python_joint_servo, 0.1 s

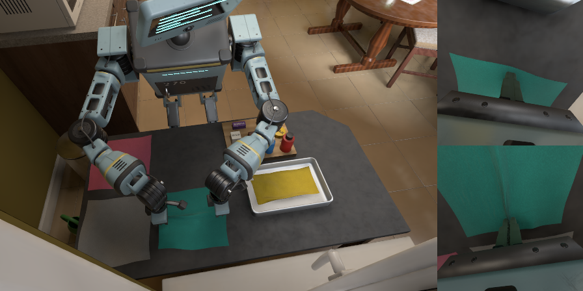R joints 111 22 -87 69 -101 84 -43, 623 -142 14, 0 0 -100, 100 1 0, 2. L joints 112 11 -88 62 79 -84 -39, 624 66 14, 1 0 -100, 100 0 1, 0. Torso joints 294. Base. Camera 975 21 925, -58 7 -81, 14 99 -1
right.servo_j([1.940, 0.379, -1.513, 1.206, -1.764, 1.470, -0.749])
right.gripper.move(0.002)
left.servo_j([1.950, 0.188, -1.530, 1.076, 1.371, -1.465, -0.675])
left.gripper.move(0.000)
torso.move(0.294)
base.move(0.000, 0.000, 0.000)

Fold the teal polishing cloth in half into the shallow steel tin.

right.servo_j([1.937, 0.380, -1.513, 1.202, -1.765, 1.467, -0.753])
right.gripper.move(0.003)
left.servo_j([1.949, 0.187, -1.530, 1.072, 1.370, -1.464, -0.677])
left.gripper.move(0.004)
